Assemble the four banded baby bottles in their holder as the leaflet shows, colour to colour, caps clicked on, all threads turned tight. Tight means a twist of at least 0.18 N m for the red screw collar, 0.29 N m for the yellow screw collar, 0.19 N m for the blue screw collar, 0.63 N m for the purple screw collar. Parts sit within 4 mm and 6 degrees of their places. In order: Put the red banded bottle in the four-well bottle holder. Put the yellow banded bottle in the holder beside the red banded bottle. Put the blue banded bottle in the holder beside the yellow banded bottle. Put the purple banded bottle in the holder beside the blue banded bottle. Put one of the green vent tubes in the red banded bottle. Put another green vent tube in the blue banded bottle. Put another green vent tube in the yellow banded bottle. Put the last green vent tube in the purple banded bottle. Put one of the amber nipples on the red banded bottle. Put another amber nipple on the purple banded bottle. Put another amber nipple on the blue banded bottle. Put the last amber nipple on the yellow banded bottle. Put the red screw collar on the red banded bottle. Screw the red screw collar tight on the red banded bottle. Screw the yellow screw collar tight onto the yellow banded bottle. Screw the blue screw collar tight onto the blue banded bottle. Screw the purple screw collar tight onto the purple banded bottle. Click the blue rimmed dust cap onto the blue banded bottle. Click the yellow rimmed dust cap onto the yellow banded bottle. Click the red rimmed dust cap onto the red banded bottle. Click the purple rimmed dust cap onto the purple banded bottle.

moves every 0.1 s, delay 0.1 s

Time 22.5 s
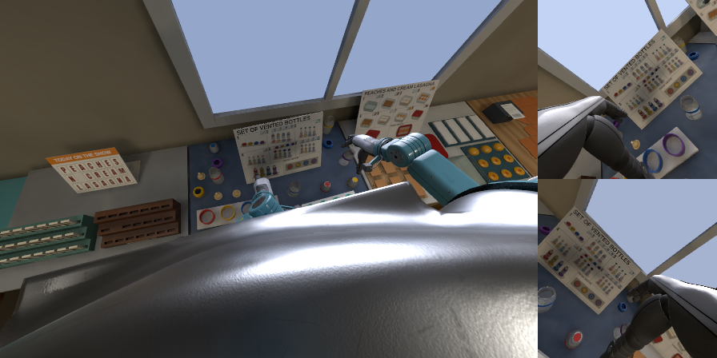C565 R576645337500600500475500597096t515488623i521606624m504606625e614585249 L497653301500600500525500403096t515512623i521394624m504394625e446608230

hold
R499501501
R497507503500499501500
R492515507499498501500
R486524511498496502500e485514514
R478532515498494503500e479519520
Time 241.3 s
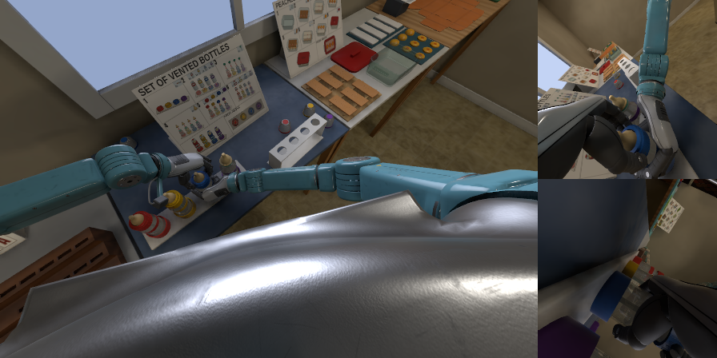C565 R439646313424528558439500420015t516526623i520561623m504551623e551595293 L447629308500600500429500430046t516487624i521426625m503426625e377560247

L498501500499538500500
L498501500500538500500
L499500500500531500500
L500500500499523500500
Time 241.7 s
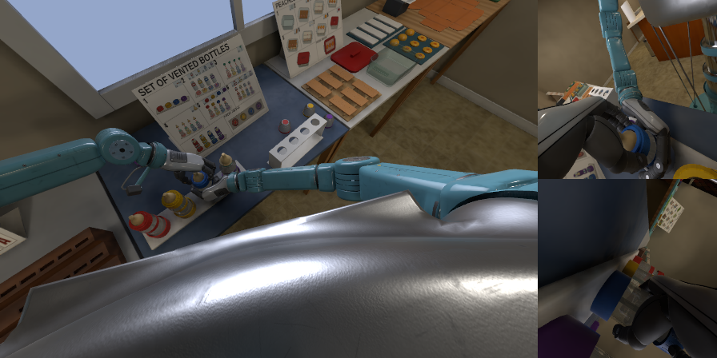C565 R439646314424528558439500420015t516526623i520561623m504551623e550595293 L447629308500600500403500477046t516487625i521426625m503426625e379556255

L500500500499518500500t496472494m502511497
L499500500500516500500
L499500500500513501500
Rt501521494m500497499 L499500500500509501500
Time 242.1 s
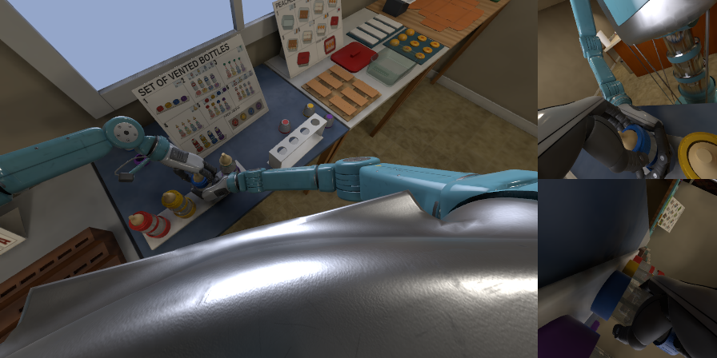C565 R439646314424528559439500421015t516526623i520561623m504551623e551595292 L447629308501600500400501505046t519487625i520426625m504427625e382558259

L500500500500507500500
L499500501500506500500
L499500501500505501500
L499500501500506501500
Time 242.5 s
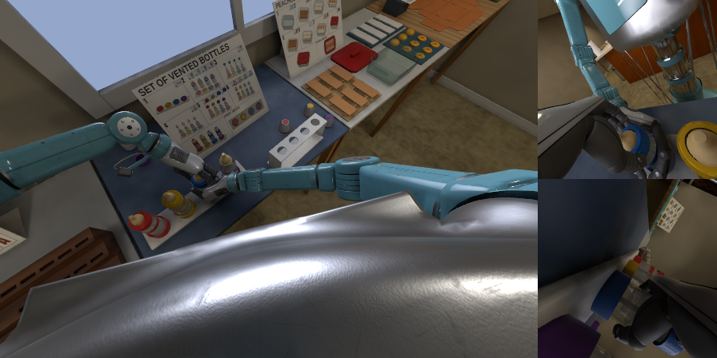C565 R439646314424528558439500421015t516527622i520561623m504551624e551595293 L447629308501600500401501517046t515487624i521426625m504426626e384558261

L499500501500510501500
L499500501500514501500
L499500501500516501500e509498512
L499500501500516500500
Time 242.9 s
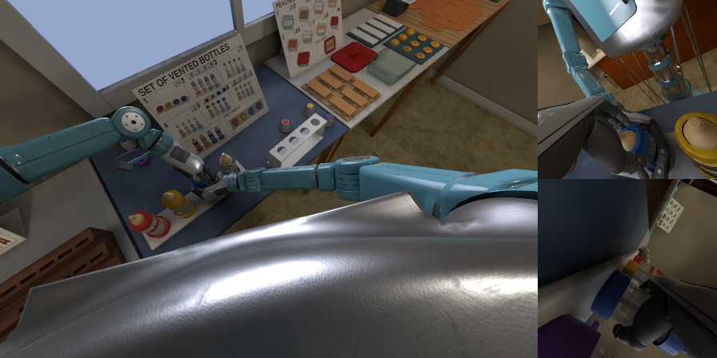C565 R439646314424528558439500420015t516526622i520561623m504551624e550595293 L447629308500600499405501530046t515487624i521426625m504426626e386559264

L499500501501516500500
L499500501501516501500
L500500501500517501500
L500500501500517501500
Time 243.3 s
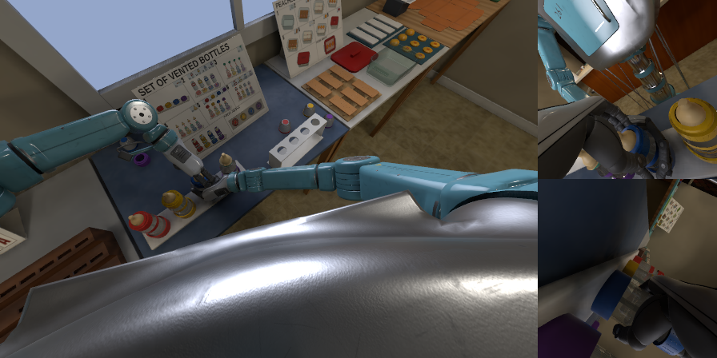C565 R439646314424528558439500420015t516526622i520561623m504551624e551595293 L446629308501600500415501552046t514487624i521426625m504426626e390559268

L499500501500516501500
Rt500521495 L499500501501516501500e511496512
L499500501501517501500
L499500502500517501500
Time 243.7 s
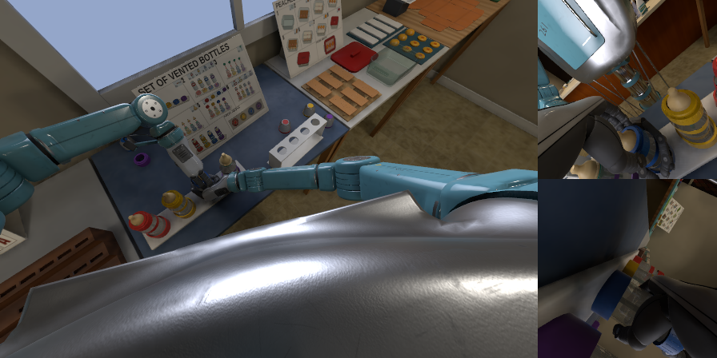C565 R439646314424528558439500420015t515526622i520561623m504551624e551595293 L446629308501600499429501571046t515487624i521426625m504426626e395558273

L499500502500517501500
L499500501501516500500
L500500501501512500500
L499500501500509501500
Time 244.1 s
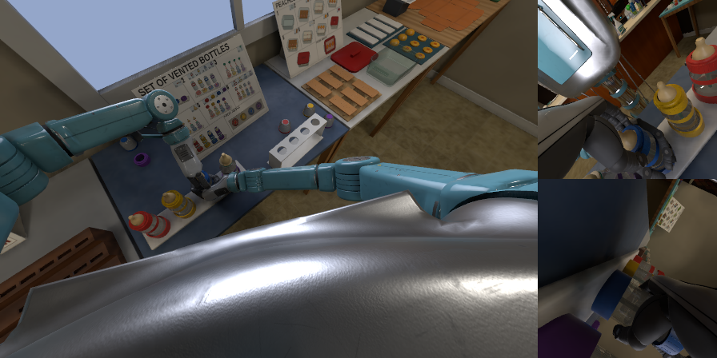C565 R439646314424528559439500421015t515526623i520561623m504551624e551595293 L446629308501600499448501585046t517487625i521425625m504426625e399558277

L499500501500507501500t494473494i500519495
L499500501501506501500
L499500501501506501500
L499500501501507501500
